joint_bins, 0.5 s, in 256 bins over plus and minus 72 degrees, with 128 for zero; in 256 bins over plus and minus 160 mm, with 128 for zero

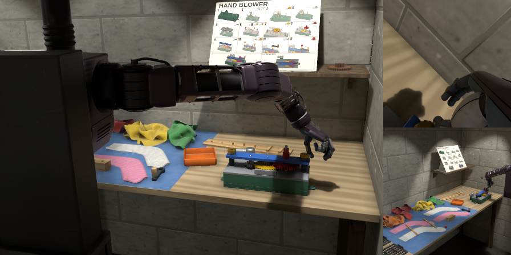R joints 88 63 -118 58 64 -65 100, 484 -584 118, 1 0 -100, 1 -100 0, 27, tips 15 27 103, 20 66 105, 6 66 105, -8 34 56, -18 33 50. Torso joints 707. Base. Camera -730 -498 579, 93 24 -29, 24 -97 -4

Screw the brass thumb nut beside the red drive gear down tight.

128 127 129 131 125 132 123 135 125 119 129 128 128 128 128 128 128 128 128 128 128 128 128 128 128 128 128
